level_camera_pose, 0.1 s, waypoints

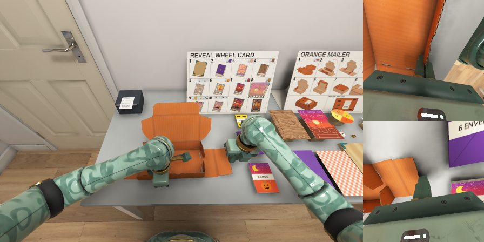R 206 568 259, -11 99 -1, 99 11 3, 0. L -65 575 188, 0 100 0, 4 0 -100, 2. Base. Head 0 51. Camera 591, 0 78 63, 100 0 0
R551642315489599499599511503000 L484644297500600500504500400002 B500500500 E500500

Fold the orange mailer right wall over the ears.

R550640315473596498596527503005 L484645297500600500503500400000 E499500
